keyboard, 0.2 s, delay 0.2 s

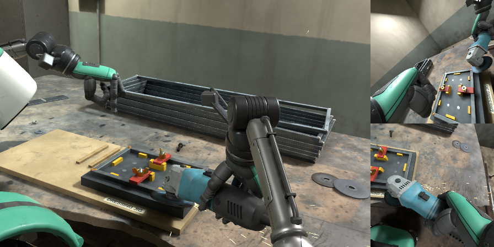R 76 373 553, -49 86 -11, 65 45 62, 26, tips 23 30 122, 18 78 124, 4 64 123, -12 64 120, -27 69 109. L -159 285 832, 34 94 5, -92 34 -18, 0, tips 21 -44 80, 18 -45 124, 6 -44 74, -10 -40 66, -23 -38 60. Base. Camera 500, 2 35 94, 100 -7 0

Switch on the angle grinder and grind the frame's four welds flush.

R> a1 w2 x15
